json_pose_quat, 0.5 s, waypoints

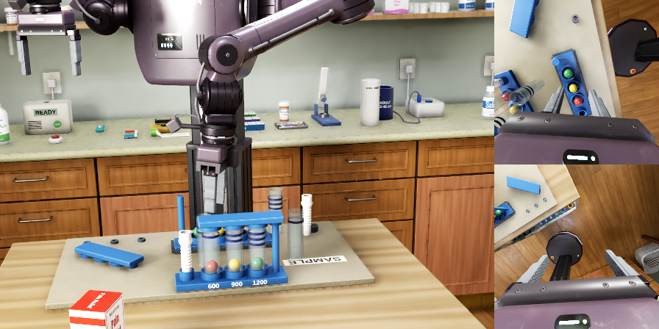R 393 -207 336, 0 0 -100, 0 -100 0, 110. L 490 184 97, 0 -8 -100, -100 -2 0, 47. Base. Camera 1679 588 498, -93 -26 -25, -27 96 -2
{"right": {"position": [0.393, -0.207, 0.336], "rotation": [0.001, -1.000, 0.000, 0.001], "gripper": 0.110}, "left": {"position": [0.490, 0.184, 0.097], "rotation": [0.028, 0.712, -0.701, 0.030], "gripper": 0.047}, "base": [0.000, 0.000, 0.000]}

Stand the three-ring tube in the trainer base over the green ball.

{"right": {"position": [0.393, -0.206, 0.337], "rotation": [0.000, -1.000, 0.000, 0.000]}, "left": {"position": [0.408, 0.284, 0.131], "rotation": [0.000, 0.834, -0.552, 0.002]}}
